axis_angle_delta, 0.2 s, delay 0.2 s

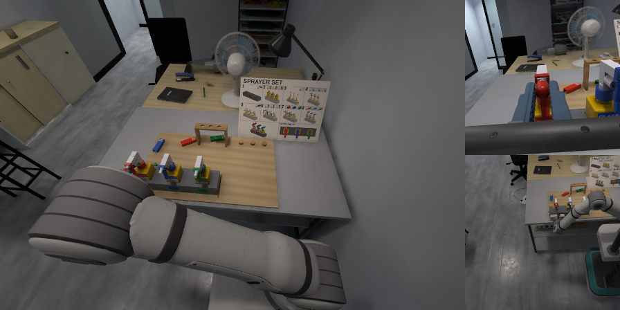R 287 554 978, 100 2 0, 2 -100 0, 17. Base. Camera -1 158 1489, 62 7 -78, 11 -99 0

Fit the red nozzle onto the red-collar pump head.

position: 0.8 0.0 0.0; rotation: 0.14 -0.05 -0.99 0.1; gripper: 1.6
base: 0.0 0.0 0.0
